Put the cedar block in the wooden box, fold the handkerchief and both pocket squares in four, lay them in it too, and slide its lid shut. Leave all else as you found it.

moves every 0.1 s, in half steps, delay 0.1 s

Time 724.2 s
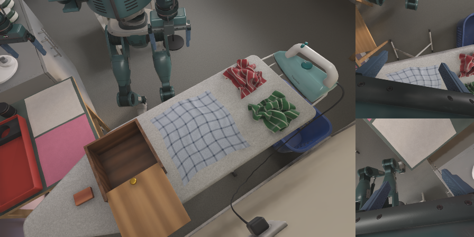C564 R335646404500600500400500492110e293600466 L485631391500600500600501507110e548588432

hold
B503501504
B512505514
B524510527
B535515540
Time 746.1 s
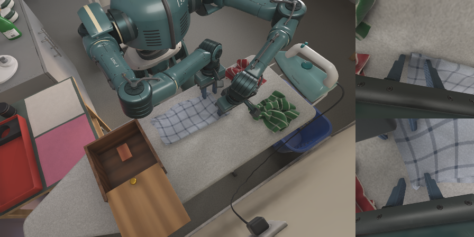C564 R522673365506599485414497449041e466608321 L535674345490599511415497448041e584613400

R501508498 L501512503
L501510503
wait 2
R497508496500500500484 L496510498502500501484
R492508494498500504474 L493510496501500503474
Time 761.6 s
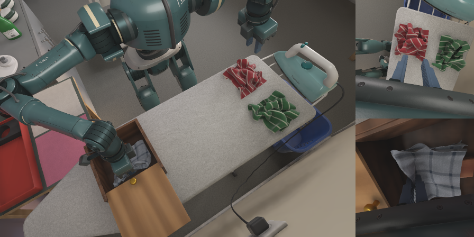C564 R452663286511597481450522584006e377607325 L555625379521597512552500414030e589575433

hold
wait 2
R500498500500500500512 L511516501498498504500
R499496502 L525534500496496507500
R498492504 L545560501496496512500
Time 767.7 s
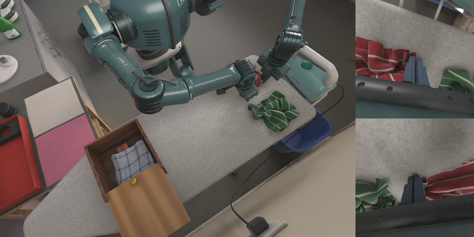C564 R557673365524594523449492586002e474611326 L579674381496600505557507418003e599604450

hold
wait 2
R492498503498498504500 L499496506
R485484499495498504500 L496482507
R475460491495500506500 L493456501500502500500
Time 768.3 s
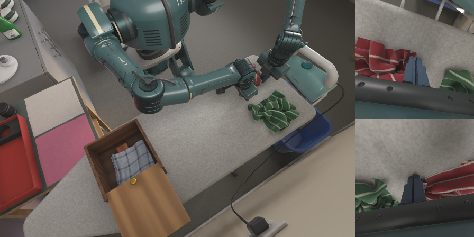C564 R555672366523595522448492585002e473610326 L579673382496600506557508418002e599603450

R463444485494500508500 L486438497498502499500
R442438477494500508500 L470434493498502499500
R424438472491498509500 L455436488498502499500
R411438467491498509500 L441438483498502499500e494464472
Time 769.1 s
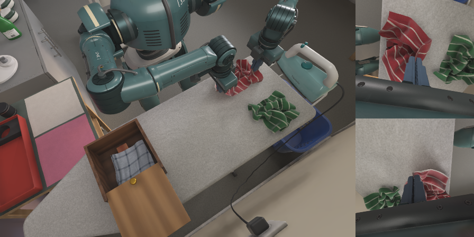C564 R524648355511599510449497586002e448591315 L560647377497600504554505416002e596591440

R400444466493498510500e414462491 L431444482e479454453
R405444466493500510500 L431446480498502499500e475452453
R408446468493500510500 L434448479e473456452
R412448470494498508500 L435448482500502500500e471460456
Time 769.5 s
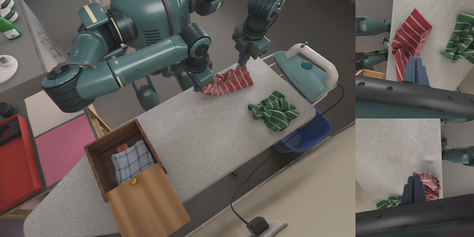C564 R503635348505600505448499586002e429583314 L544635373499600502553502415002e591581430

R417446473495498506500 L438448481498502499500e468460458
R425446474495500506500 L443448484e467462464
R439444479497500505500 L453446487e469464473
R456444484498500504500 L467444490
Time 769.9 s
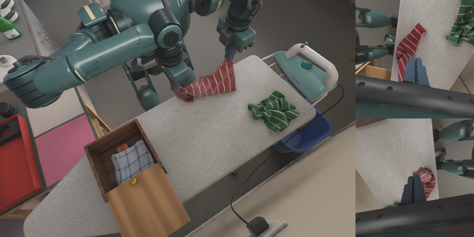C564 R486624342501600500448500585002e414581316 L531624370500600502552501415002e584572422

R472444490 L476444490
R480446494 L483446493
R485448494 L487450495
R491460495 L488460496
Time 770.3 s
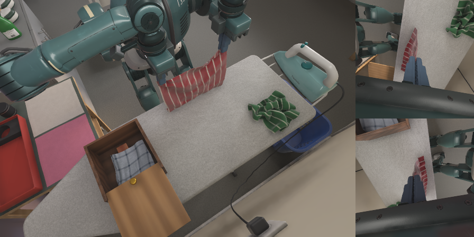C564 R480612340500600500448500585002e411577318 L526612368499600502552502415002e579567420

R495474497 L493476496
R498488499 L496488498
R498498499499500502500 L500496500
hold
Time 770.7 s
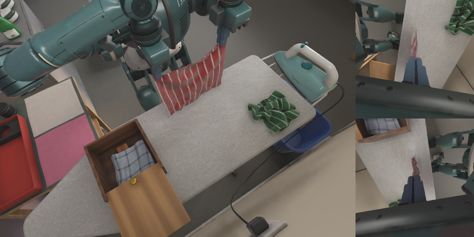C564 R478607340500600500448500585002e410576319 L525607367499600502552502415002e578566419

hold
hold
hold
hold
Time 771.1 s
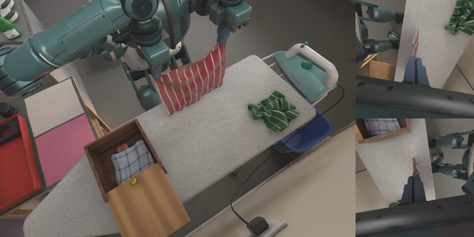C564 R478607339499600500448500585002e411576319 L525607367499600502552502415002e578566419

R498500499 L502500501
R496500498 L505500503
R495500497 L505500503
R495500497 L505500503
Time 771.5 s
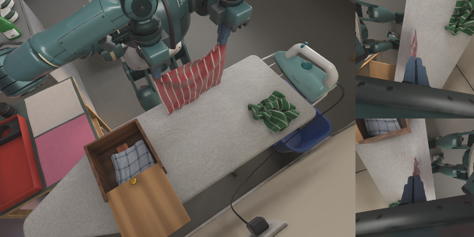C564 R478607339499600500448500585002e410577319 L525607368499600502552502415002e578566420

R496500495 L505500503
R496500495 L505500503e502496510
R495500497 L505500503
R495500497 L504500505
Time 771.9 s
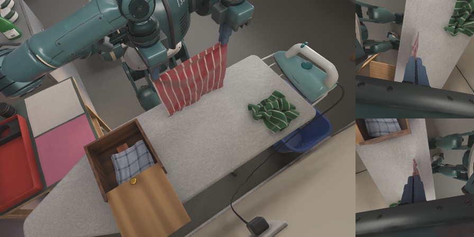C564 R477607338499600500448500585002e409577319 L526607368499600501552502415002e579566421

R500500500 L500500500
hold
R502500501
hold
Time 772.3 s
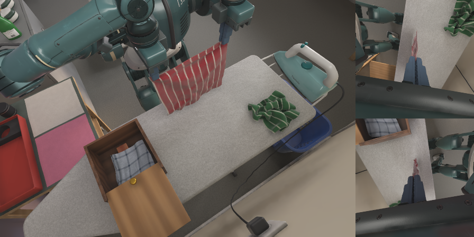C564 R477607339500600500448500585002e409577319 L526607368499600501552502415002e579566421

hold
hold
R504508493 L503508495
R508516484 L507516486498502499500
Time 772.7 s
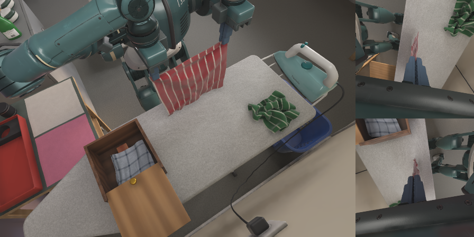C564 R477607338499600500448500585002e409577319 L526607368499600501552502415002e579566421

R517528473 L516528474
R523538465 L521538464
R527544458 L525544457
R530548452 L528546451498500499500
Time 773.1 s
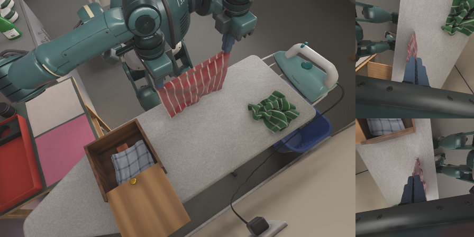C564 R481613332499600500448500585002e412582316 L530614362499600501552501414002e580570417

R534550448 L532548447e503522477
R536552444 L534550443e500522475
R536552440 L539552439e500528470
R538554436 L540552437e501532469
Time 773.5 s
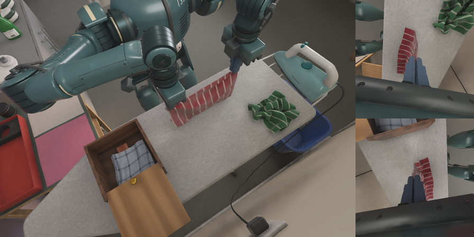C564 R488624320499600500448499585002e417587313 L537624350500600500552500414002e580576411

R540554437 L540552437e497530467
R538554436 L540552437
R538552436 L540552437
R538552436 L540552437
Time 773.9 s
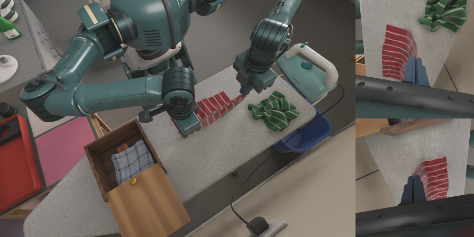C564 R497636306499600501448499585002e424593311 L545636336499600500552501414002e579584402

R536550440 L538550441
R533546445 L533546445
R526536459 L527534458e483518473
R517522473 L518522471
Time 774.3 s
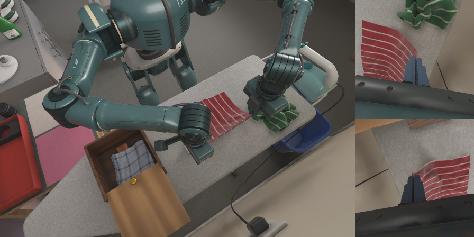C564 R505646294500600501448499585002e432598310 L553647323499600500552501414002e575590395

R507508486 L509508487
R502502496
hold
R500500500
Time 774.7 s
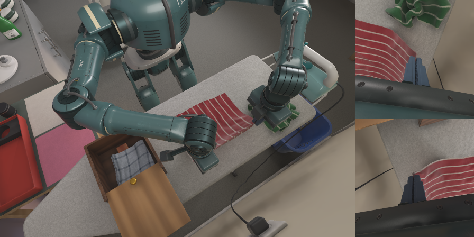C564 R506648291500600500448500585002e434599310 L555649321499600500552500414002e575591394

hold
hold
R495502509 L496502507
R490506519 L491506518
R482510538498502499500e471492499 L483510536498502499500
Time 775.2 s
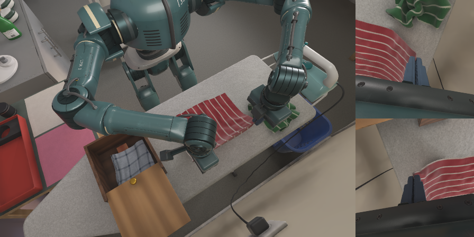C564 R506649293500600500448500585002e432599310 L554649322500600500552500414002e576591395

R474516559496504498500 L475516552496504498500
R467520571496504498500 L471522564499504497500
R466524573498504499500 L469524567499504497500
R468528569 L469528563498504499500e524498535
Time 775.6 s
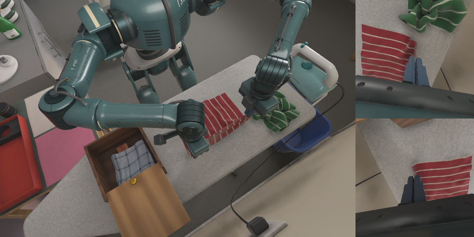C564 R500653305501600498450503587002e423599310 L549653334501600498549498413002e582590403

R470532566498504499500 L471532559e520498531
R470534561 L473536556500502500500e517502524
R471536559500502500500 L474536554498504499500e514506521
R475534557500502500500 L478536551e513508518
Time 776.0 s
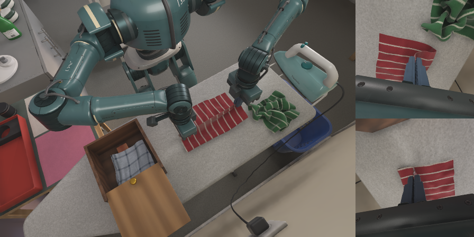C564 R492661321502600496452504588002e418601310 L542661348502600496547496412002e586591409

R478532551498502499500 L480534546500502500500
R480530543498502499500 L481532540500502500500
R482530538 L482530534
R485528533500502500500 L484528530500502500500
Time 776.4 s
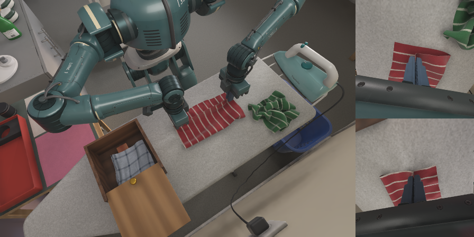C564 R488667330502600495454505588002e416604310 L538667356502600496546495411002e588593411

R487524529 L488528528
R490518524 L491522522
R492514516 L493514514500500500500
R495508509 L496508507
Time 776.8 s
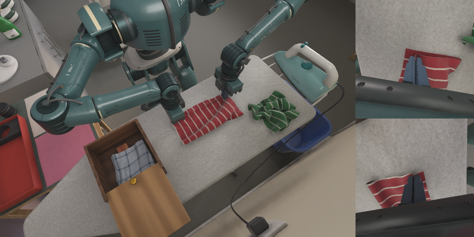C564 R486672336502600495455506589002e416606309 L536672361502600496545495411002e589595411

hold
hold
hold
R500500500500500500522 L500496500500500500522
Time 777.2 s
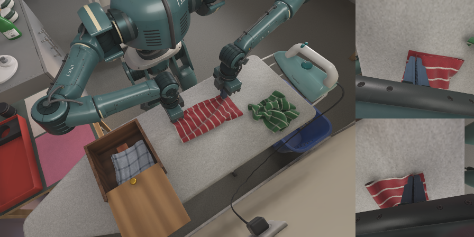C564 R485672336502600495455506589002e416606309 L536673362502600495545495411002e589595411

R500498500 L500494500
R500496500 L500494500
R500492500 L500494500
R500486500 L500488500
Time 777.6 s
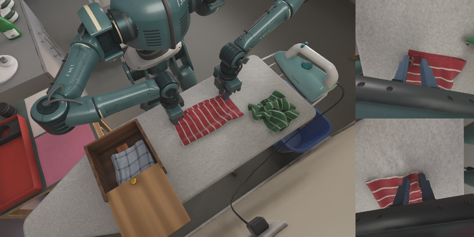C564 R485671336503600495455506589024e416606309 L536672362502600495545495411024e589595412

R500482500 L501482498500502500505
R501474498 L504474493500514500500
R501470498 L509470487504530502504e497482505
R500476500 L515476476507550504500
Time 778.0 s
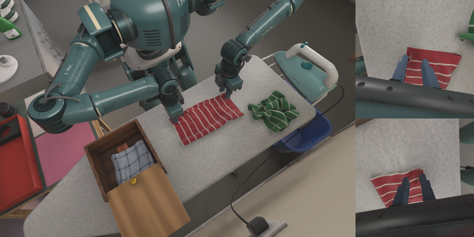C564 R485666336503600495455506589024e415603310 L537667361502600496535496406033e589592413

R504488502500496500506 L519486467509568505504
R519498507500484500500e521490499 L524494463508580506500
R538500518497468501506 L524498463507586508503
R563498531495446504500 L526500464506586510500
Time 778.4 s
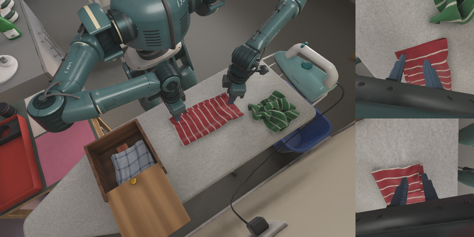C564 R489665338503600494444506583034e420601310 L541664353497600503479502402040e588595411

R582498541494426503504 L525500461506586510500e493518478
R595500547493416505500 L525500461503584511500e490512477
R598500549491414504500 L521502464502580513500e487516473
R598500549491414504500 L518512473503566511500
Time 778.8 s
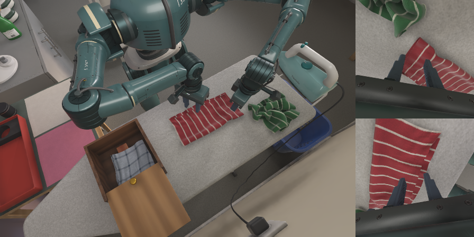C564 R512664349503599490404506529038e445600312 L547665344492599511422500437040e586599405

R598498547493412505500 L511520483501548507500
R598500547492414507500 L505524491500526504500
R591502546492418507503 L501520498499510502500
R575512534493434505500 L499512502
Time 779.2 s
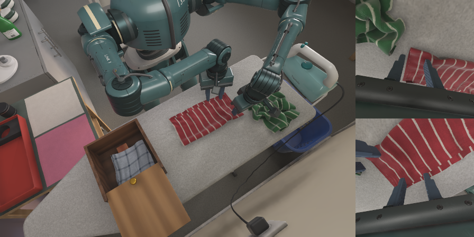C564 R530664358504599487404500473038e467601322 L548669342491599513413498452040e585603403

R554520522494452503500 L499504502
R529524509497474501500
R511522501500490500500
R503512499
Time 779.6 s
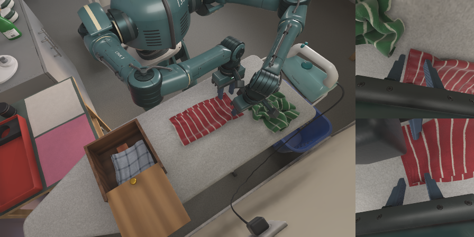C564 R538669361505599486413498451041e474604326 L548670343491599512413498452040e586604403

hold
hold
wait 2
R506502501 L506504501
R511506501498500499500 L510508503
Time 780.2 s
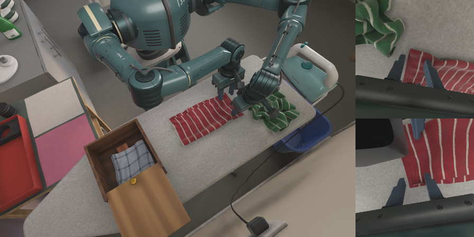C564 R538669361505599486413498452041e474604327 L548670343491599512413498452040e586604403

R509514500498502499500 L507516504502502501500
R504520497 L500522504
R502520496 L498524504
R502518496 L498520504
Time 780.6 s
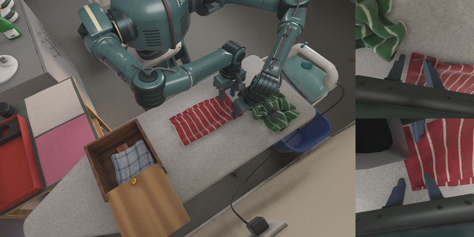C564 R540673360506599485412498452041e475606327 L549674343490599513412498452040e586606403

R501514498 L499516502
R501512498
L501512503
R501508498 L501510503
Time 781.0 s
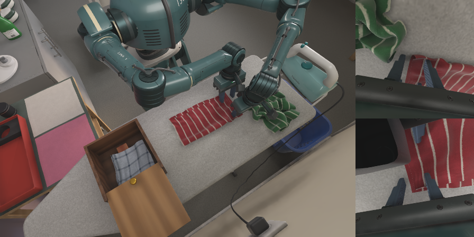C564 R540673360505599485412497452041e475606328 L549674343490599512412497452040e586606404

hold
hold
R497508496499500502484 L496510500502500501485
R492508494498500504474 L492510498500500504475
R489508492498500504500 L491510495
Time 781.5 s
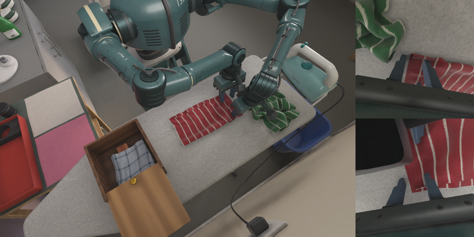C564 R539673360504599484412496452031e475606328 L548674343489599511412496452027e586607404

R487510491498500504476 L489510494498500504480
R489510492497500505500 L491510495498500504500
R491510495496500507493 L495510497500500504495
R492510494 L493512496500500504500
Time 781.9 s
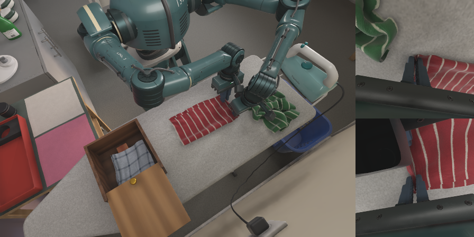C564 R537673359501598482412492452007e475605328 L546674342486599510412492452003e586608403

R489510492 L489512494
hold
hold
L496510498
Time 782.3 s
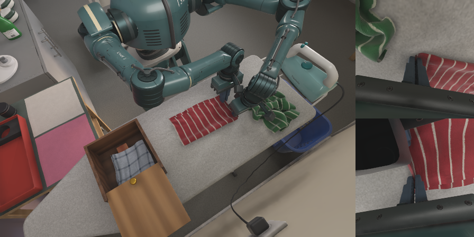C564 R536673358501598482412492452005e474605327 L545674342485598510413492452003e586608403

R493506496 L495508497
R489496492 L489498494
R485482490 L484482492
R476460485 L474458484500500500500
R463442481501500498500 L464440479e477464475
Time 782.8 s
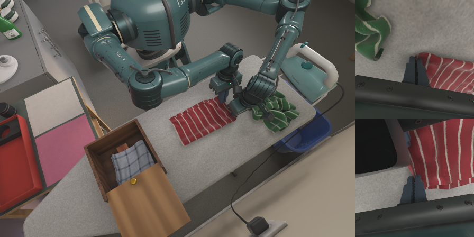C564 R533671357500598482412491452004e471602325 L542671340485598510412492452003e584606401

R450434471 L449432469501500498500
R438434463501498498500 L436430462501498498500
R433442460 L427442458
R432456462 L427458458500500500500
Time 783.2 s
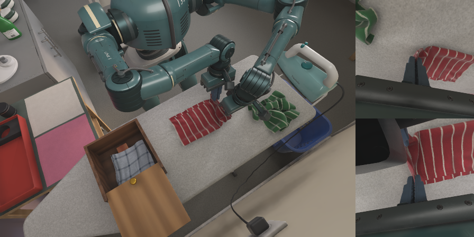C564 R522657350502598482413493451004e456595317 L531657334486598510413493452003e575599392

R446474469502500501500 L447474468501500498500
R465488480 L465486480e467488476
R483496489 L484496492
R495500497 L495500497
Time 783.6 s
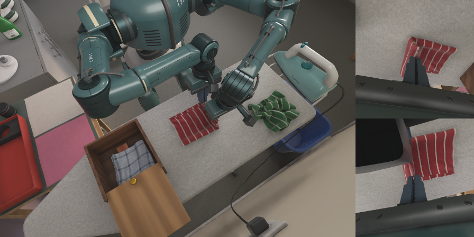C564 R511651345502599483413494451004e446593314 L520652328487599511413494452003e568597386

hold
hold
hold
R489504494501500498500 L489502494
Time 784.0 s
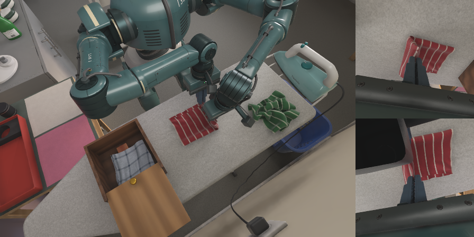C564 R511651344502599483413493451004e446593314 L520652328487599511413494452003e568597386

R473508486 L475506487501500498500
R455518479502502496500 L456516477502500496500
R444528473503502495500 L445528471503500495500
R442540472 L443540470
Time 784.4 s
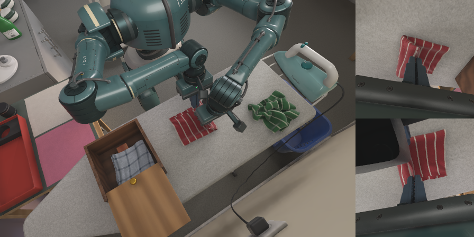C564 R503655340505599484412497452004e435596311 L512655324489599513413497452003e559599380

R448548475502500496500 L449548473500502496500e444520469
R457552480 L457552478e449520473
R462548482501502498500 L463548481499500497500
R469540486 L470542484501500498500
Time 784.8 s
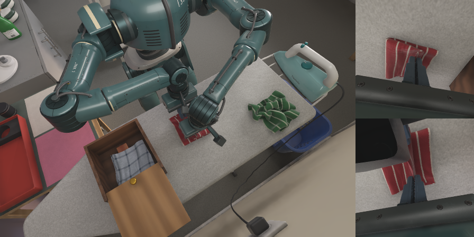C564 R493666335507599485412499453004e423603309 L502666319492599513412499452003e548604374

R476534490 L477536488
R483524493501500498500 L486526493
R488516496 L491516495498500499500
R495508497 L495508497
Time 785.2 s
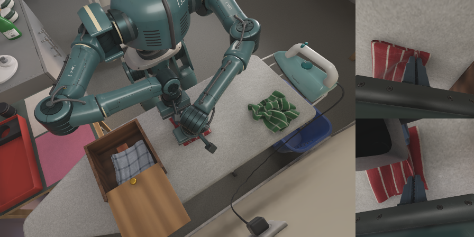C564 R489671334508599486412500453004e417606309 L498671317492599514412500452003e543608372

hold
R500500500
hold
R500500500500500500520 L500502500500500500521
R500498500e500492500 L500500500
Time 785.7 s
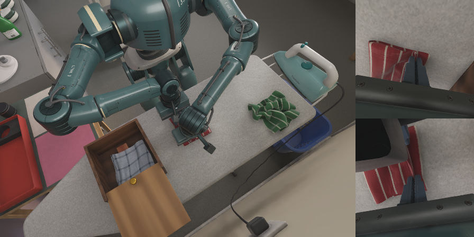C564 R489672334508599486412500453004e417607309 L497672317492599513412500452003e543608372

R500496500 L500496500
R500494500 L500494500
R500492500 L500492500
R501488498 L500488500
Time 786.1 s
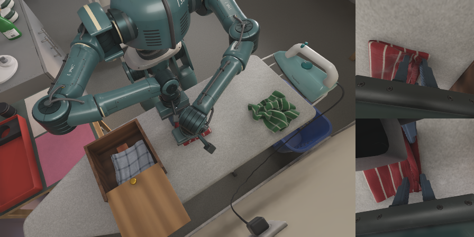C564 R488671334508599486412500453024e417605309 L498671317492599513412500452024e543607372

R500482500 L504480502501498498500
R500474500 L518464505502490496500
R500468500 L538450509501478494503
R502476501 L568444517499462488500e548454521
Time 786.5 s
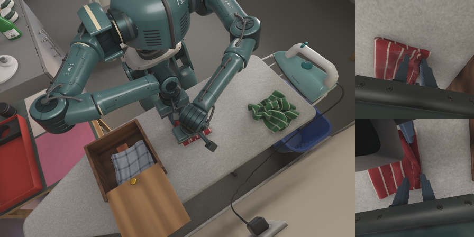C564 R488666334508599486412500453024e416603310 L500665317493599514415502448024e546603374

R503490499502504501508 L591444525502448483500e559448533
R507498495503516499500 L604444530500440482500e565448541
R513500489505532498515 L609446530499436481500e563454544
R523500483510554498500 L610446531499436481500e556454548
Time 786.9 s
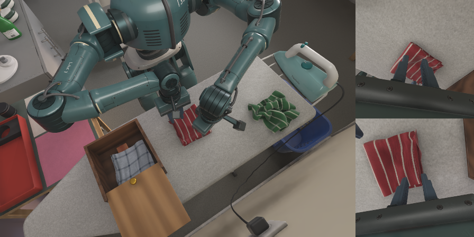C564 R489664333507599487408501460036e418602310 L520653322500599512442510419027e560592382

R529500475513572498506 L609446530497436480503e548456550
R533500472510582498500 L609446530497436480500e542460549
R534500473512586499500 L609444530497436480500e536464548
R534500473512588499500 L611444529495436479500e531464548
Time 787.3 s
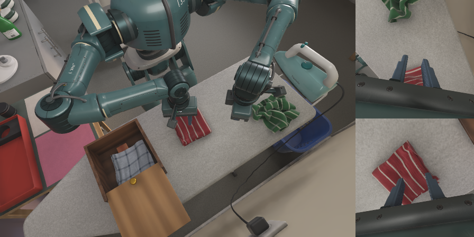C564 R496663327503600492401504514045e424603309 L544641329509599512489513401030e570583393

R533502472511586501500 L610446528493438478500e526468545
R533502472508584502500 L605448528492440480500e522472543
R531506476508580502503 L596454528491446482500e518478539
R524516481505562503500 L573464520493458487500e511484526
